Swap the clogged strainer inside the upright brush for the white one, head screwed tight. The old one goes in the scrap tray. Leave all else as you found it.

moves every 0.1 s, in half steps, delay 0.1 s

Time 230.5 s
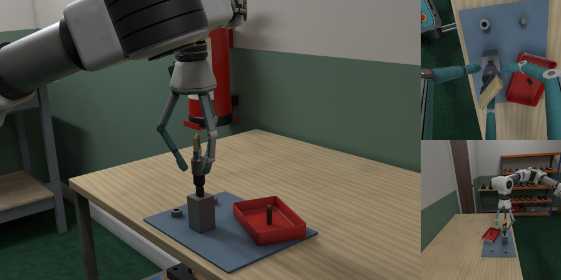C517 R488588495500600500598500518039t500474699i522513700m477513699e481511407

R497496501500380500500t500503500i495497499m504497499e505520496
R497496501500396500500t500498501i503502501m497501501
R497498501500430500500m498501501
hold
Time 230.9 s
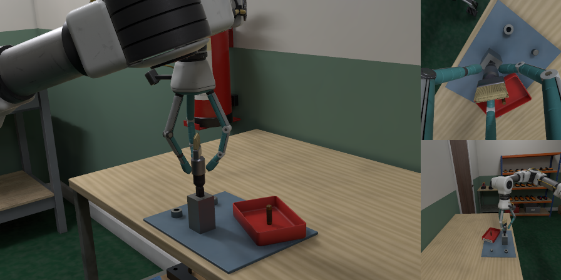C517 R488588495500600500566500575034t500475699i520511699m480511699e481513407

R496498499
Rt500503500i497499500m503499500
Rt500505500i495497500m505497500
Rt500505500
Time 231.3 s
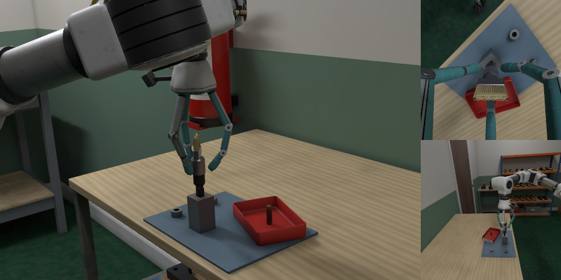C517 R488588495500600500559500581035t500476700i521512700m480512700e481513407

Rt500505500i496497500m504497500
Rt500505500i496497500m505497500
Rt500505500i495498500
Rt500502499i497499499m503498499
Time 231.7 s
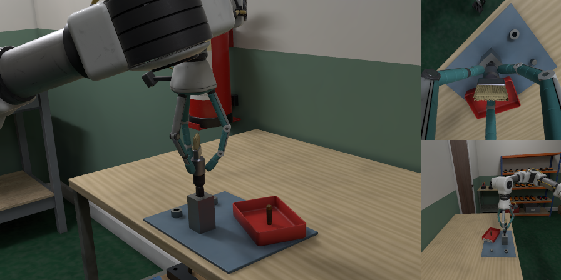C517 R488588495500600500559500581024t500482700i516509700m484509700e481513407

Rt500506498i492496497m508495497
Rt500510496i487492494m514492494
Ri487493495
R497496501500504500500t500509497m513493495
R497496501500530500500
R497496501500560500500
R497496501500594500500
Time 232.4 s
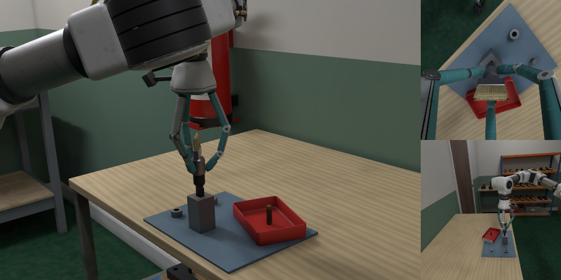C517 R488588495500600500565500576022t500483699i516508699m485509699e481512407

R497496501500616500500t500505498i490497497m508494497
R497496501500628500500i490498497e498498496
R497496501500632500500m507494497
R496498499498634499500t500506499
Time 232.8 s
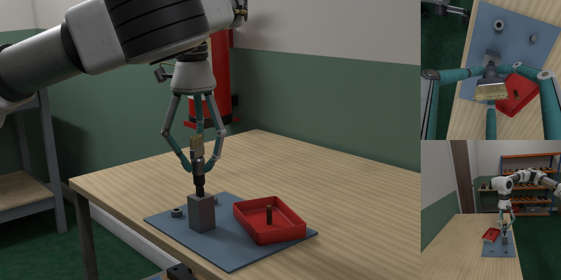C517 R488588495499600500598501521022t500483699i516508699m485509699e481511407

R496498499498634499500
R496496499498634499500e498496496
R497498501500634500500
R498498499501634498500
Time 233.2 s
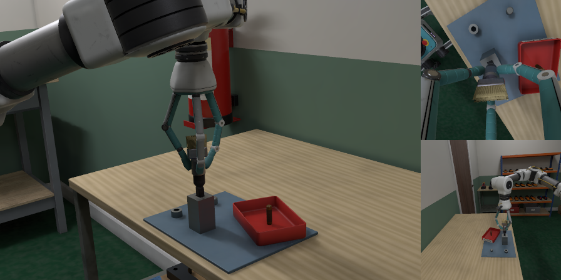C517 R488588495499600500585500447022t500483699i516509699m485509699e480509407

R497496501501634498500
R496496499498634499500e497492498
R496498499500634500500
R497498501500634500500
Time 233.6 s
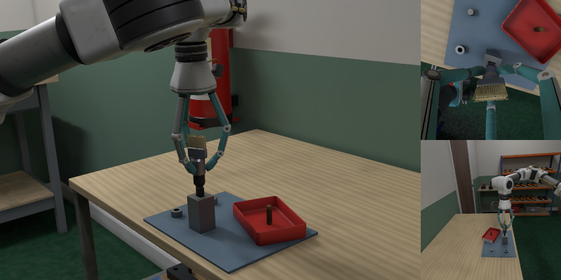C517 R488588495500600500524500403022t500483699i516508699m485509699e479507407

R496498499500634500500i490498497m507493497
R496496499500634500500e494488501
R496498499500634500500
R497496501500634500500
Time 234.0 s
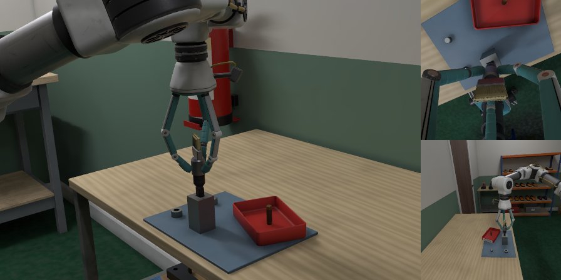C517 R488588495500600500449500414022t500483699i515509699m485509699e478504407

R497496501500634500500e494488501
R497498501500634500500
R496498499500634500500
R496498499500634500500
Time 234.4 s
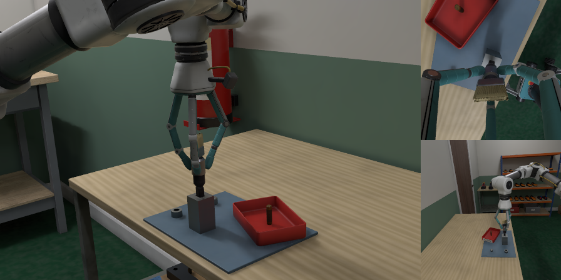C517 R488588495500600501404500474022t500483699i515509699m484509699e477501408

R497496501499634502500e492482505
R497496501499634502500
R497498501499632502500
R497498501498620499500i492496498m508494497e492482505
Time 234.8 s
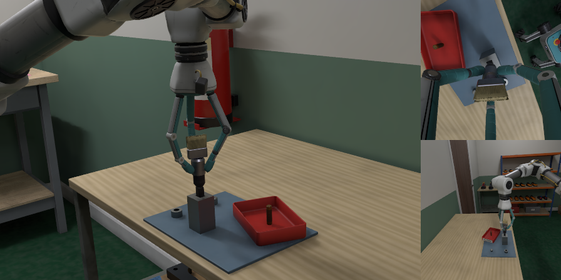C517 R488588495499600500412499548022t500483699i515509699m484509699e475496409

R496498499498604499500t500505499i494497498m506495498
R497498501500570500500t500502499i498499499m502498499
Rt500499500i500501500m499500500
Rt500499500i501501500m499501500
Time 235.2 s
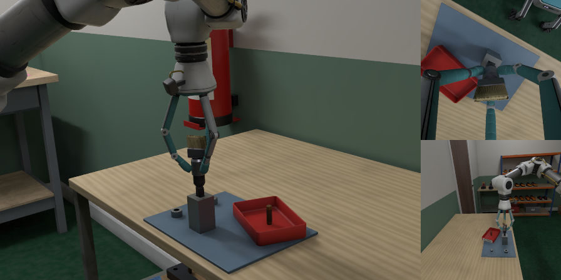C517 R488588495500600500451500587023t500482699i516509699m484509699e474493410

Rt500498500i501502500m498501500
Rt500498500i502502500m498501500
Rt500494500i505503500m495503500
Rt500489500i510505500m491505500
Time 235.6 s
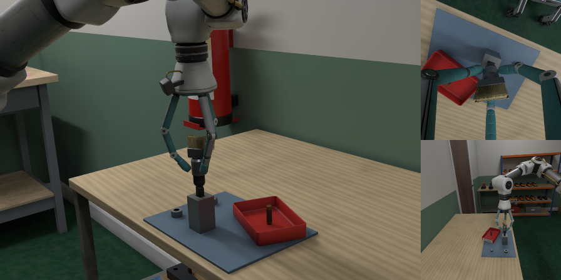C517 R488589495499600500453500588031t500478699i518512699m481511700e474494410

Rt500489500i510505500m490506500
hold
Rt500497500
Ri501500500
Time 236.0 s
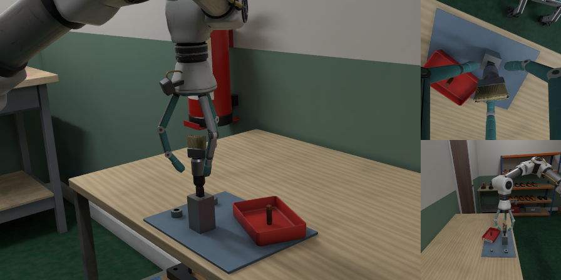C517 R488589495499600500453500588053t500467699i528517699m471517700e474494410

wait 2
R496494499500470500500
R496492499500440500500
R497492501501406498500
R497492501501386498500e512530489
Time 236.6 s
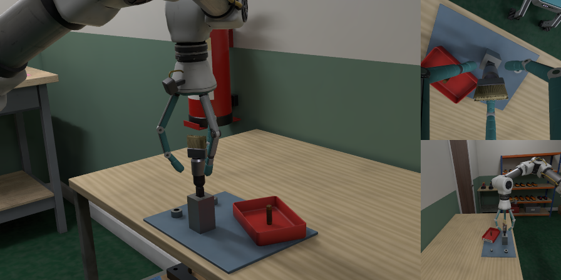C517 R487588495499600500436499577053t500467699i528516699m471517700e474495409

R497490501501374498500e514532490
R498490499500370500500e514532490
R498490499500368500500e511528490
R497490501500368500500e510526492
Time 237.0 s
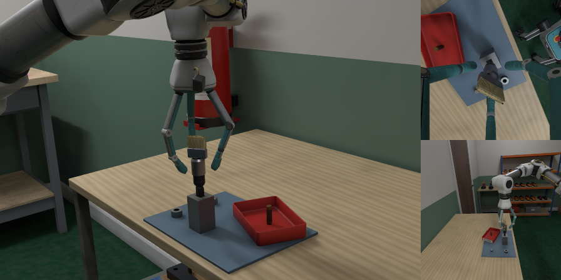C517 R488587495499600500401499517053t500467699i528516699m471517700e476499408

R496490499500368500500e510528492
R497488501501368498500
R497490501501368498500
R497490501501368498500
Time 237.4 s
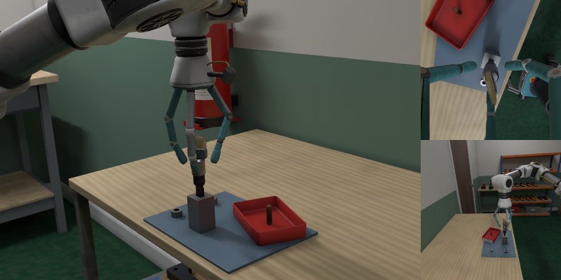C517 R488586495499600500417500444053t500467699i528516699m471517700e478503407

R497490501500368500500
R496490499500370500500e508522495
R496490499500370500500e509526494
R497490501500368500500
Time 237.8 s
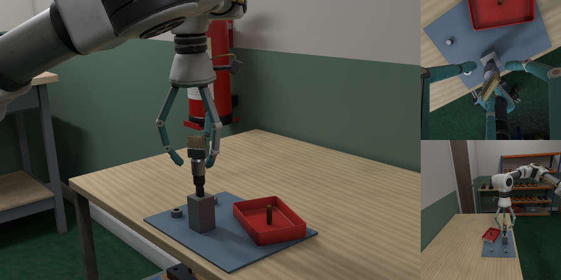C517 R488584495500600500478500402053t500467699i528516699m471517700e479505407

R498490499500368500500
R497490501500368500500
R497490501500368500500
R497490501500368500500e506520494
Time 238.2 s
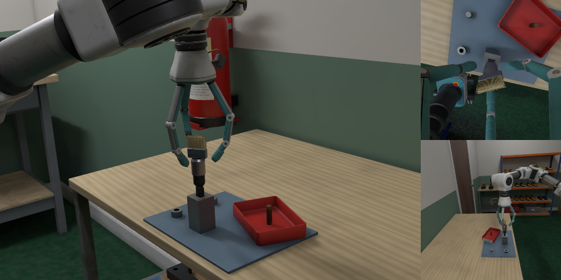C517 R488583495500600500551500414053t500467699i528516699m471517700e479506407

R497490501500368500500
R497490501502370501500
R496490499500382500500
R496492499500398500500t500503500i498499500m503499500
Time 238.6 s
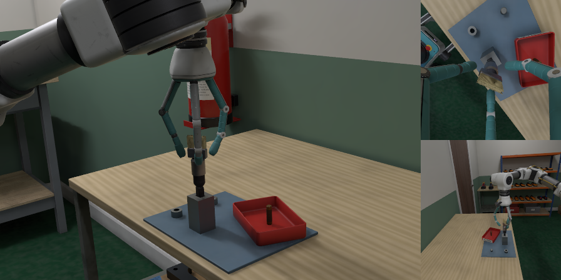C517 R488582495500600500596500473053t500467699i528516699m471517700e480508407

R496494499500432500500t500505500i496498500m505497500
Rt500505500
Rt500505500i496498500m504497500
Rt500505500i496498500m504497500
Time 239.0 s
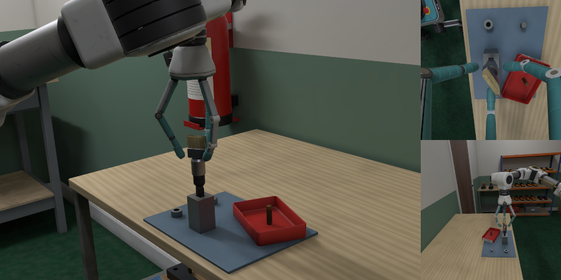C517 R488581495500600500599500510044t500472699i525515699m476514700e480509407

Rt500505500i496498500m504497500
Rt500505500i496498500m505498500
Rt500505500i496498500m505498500
Rt500505500i496497500m505498500
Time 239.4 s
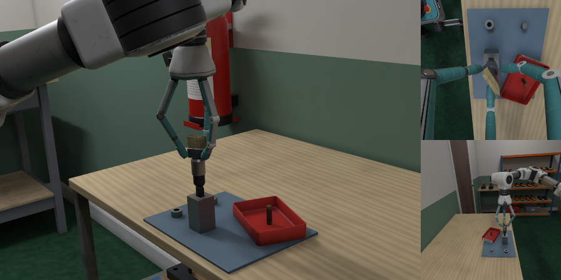C517 R488581495499600500599501510032t500478699i520512699m481511700e480509407

Rt500505500i496497500m504497500
Rt500505500i496498500m504497500
Rt500506500i496498500m504497500
Rt500506500i496498500m505498500
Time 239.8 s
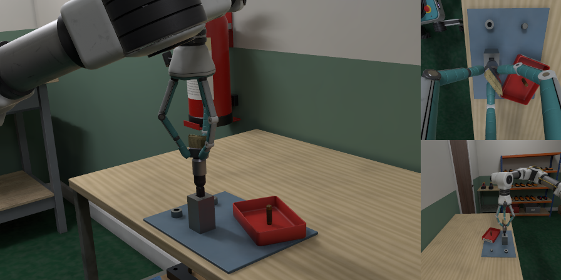C517 R487581495499600500599501510021t500483700i515509699m486508700e480509407

Rt500507499i496498500m505498500
Rt500507499i496498500m501500500
Rt500508499i501500500
R499498502i501500500
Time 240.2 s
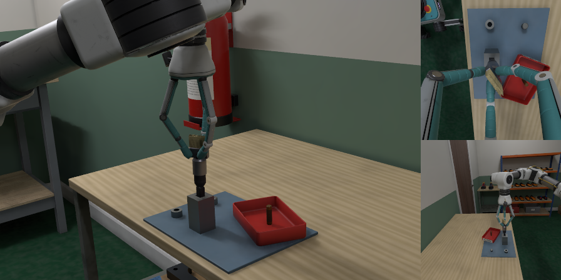C517 R487581495499600500599501510015t500486700i512508700m488506700e480509407

Rt500508499
Rt500508499
Rt500505498i498498499m503499499
Rt500509496i491495497m509495497
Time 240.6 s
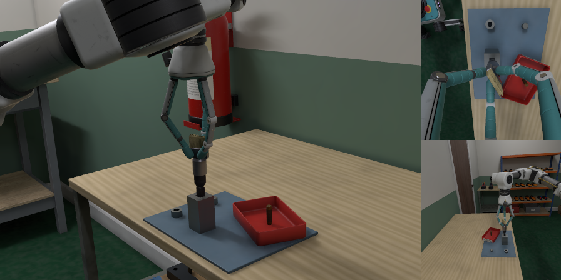C517 R487581495499600500599501511014t500489701i514508700m488506700e480509407

Rt500514494i485491494m516492494
R499498502501504498500t500517494i482490493m517491493
R499496502501530498500t500516494i482489493m513496495
R499496502501564498500i481488492m511499496e501506496
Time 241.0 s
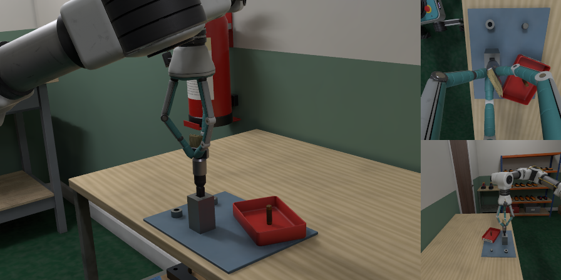C517 R487581495499600500600501509006t500492699i512508699m494500698e480509407

R501496503500598500500i482487492m511500496
R501498503500622500500
R502496501500636500500i484487492m512500496
R500496500498640499500e495490497
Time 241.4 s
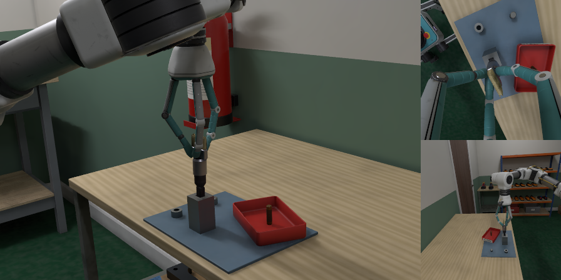C517 R487581495499600500590501456006t500492699i512507699m494500698e479507407

R501496498498642499500i484486493m512501497
R500498500498642499500
R499498497499642497500i481490493m513495495e495492497
R499498497499642497500
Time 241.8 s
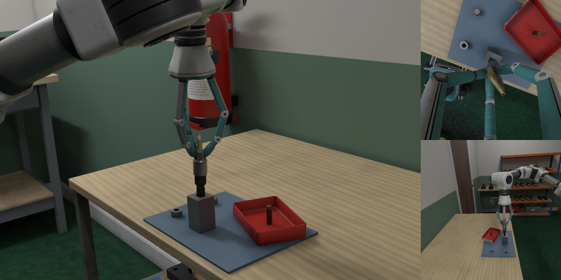C517 R487581496499600500531500405006t500492699i514506700m495501698e478505407

R498498496500642500500
R498498496500642500500
R496498495500642500500e494488498
R496498495497642501500
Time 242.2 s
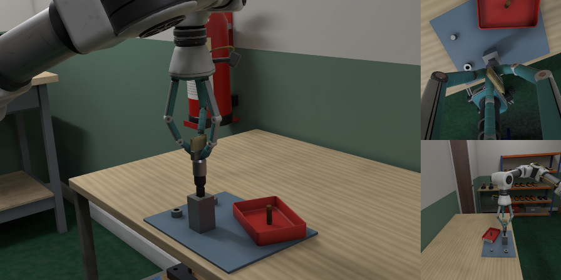C517 R488581496500600501453500412005t500492699i514506700m495500698e477502407

R496498495497642501500
R498498496499642502500e492484502
R495498497500642500500
R492498497500640500500
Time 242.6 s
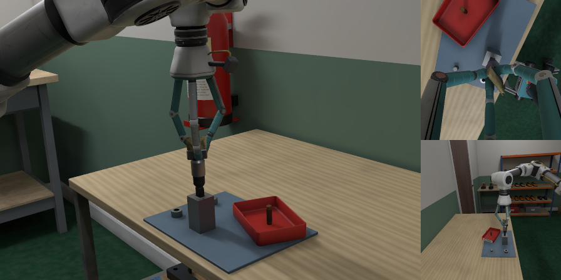C517 R488582496500600500404500473005t500492699i514506700m496500698e476499407

R492498497498630499500e492482502
R491498499499616502500
R491498499499598502500
R489498498499584502500
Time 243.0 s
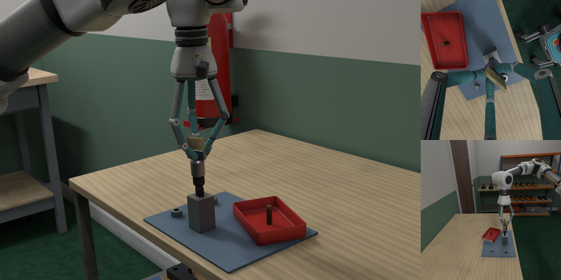C517 R489582496500600501410500543006t500492699i517502700m497501697e474495408

R488498497499570502500
R486498496499560502500
R486496496499546502500
R486498496499536502500
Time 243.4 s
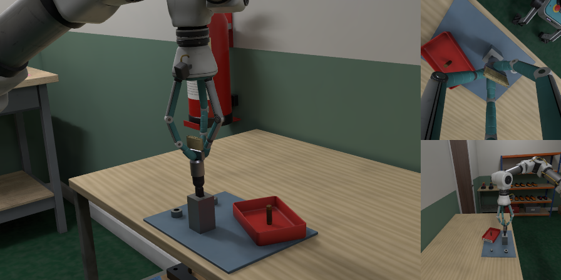C517 R489582496500600501433500574006t500492699i519501700m499501697e472492409

hold
hold
hold
hold
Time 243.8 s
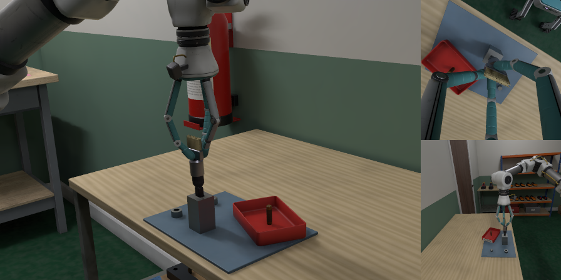C517 R489582496500600501442500581006t500493699i519501700m499502697e472491409

Rt500512495i477493492m508494495
Rt500503497i485498495m499499498
Rt500486500i500506498m484508502
Rt500475501i510512499m474514503
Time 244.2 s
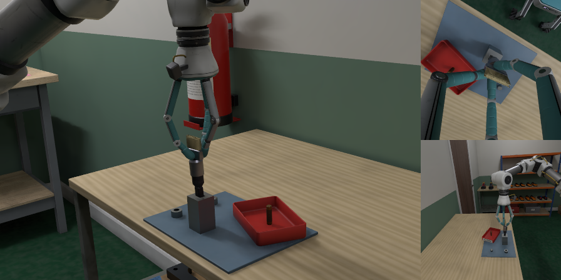C517 R489582496500600501442499581010t500492698i520501699m495504696e472491409

Rt500473502i512513500m476513503
Rt500473502i509514501
Rt500477502i502506501
R491498485497504501500t500479501
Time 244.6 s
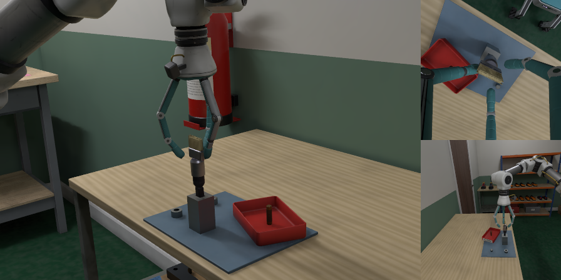C517 R488582496500600500442500581057t500464699i530518699m472517699e472491409

R496494495t500496500
R499482502t500507500
R498462503t500510500e498498496
R497436501e493492493
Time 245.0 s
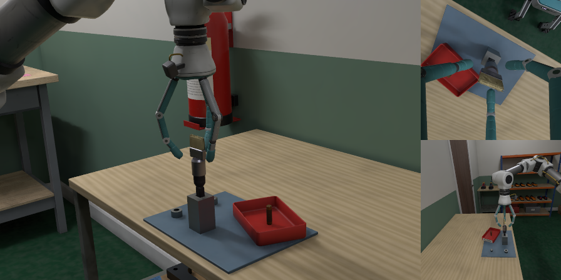C517 R488579495500600500443500582056t500464699i529517700m471517699e472491409

R496416499e488486492
R497406501e483480496
R497406501
R497420501
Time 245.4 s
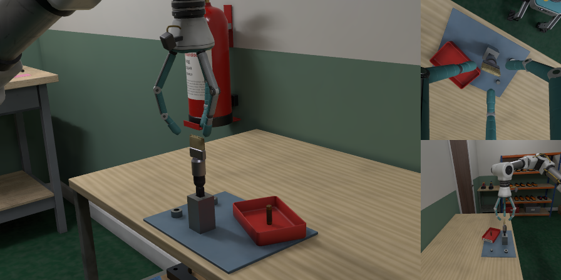C517 R488565495500600500443500582054t500466699i529517700m471517699e469487408

R497440501
R496464499
hold
hold
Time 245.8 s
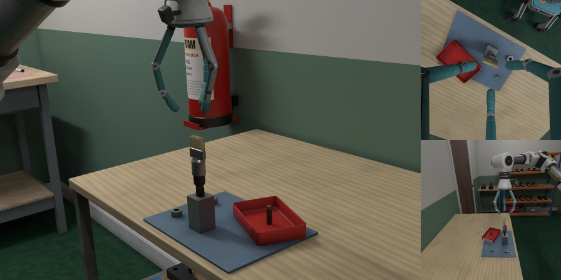C517 R488558495500600500443500582054t500466699i529517700m471517699e467485408

hold
R497498501
hold
hold
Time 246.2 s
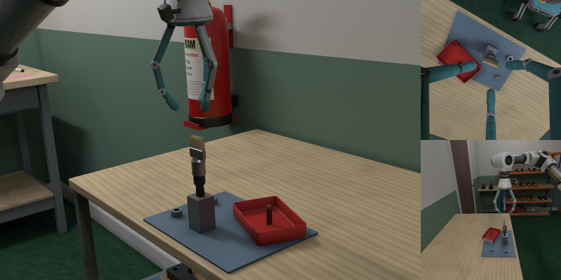C517 R488558495500600500443500582054t500466699i529517700m471517699e467485408

hold
hold
hold
hold
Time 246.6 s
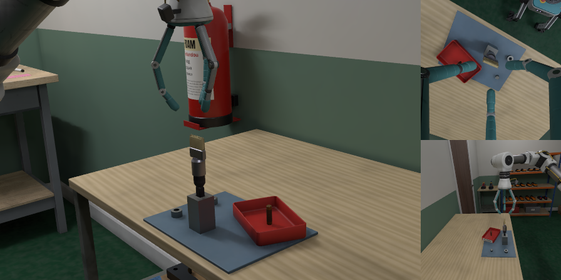C517 R488558495500600500443500582054t500466699i529517700m471517699e467485408

done
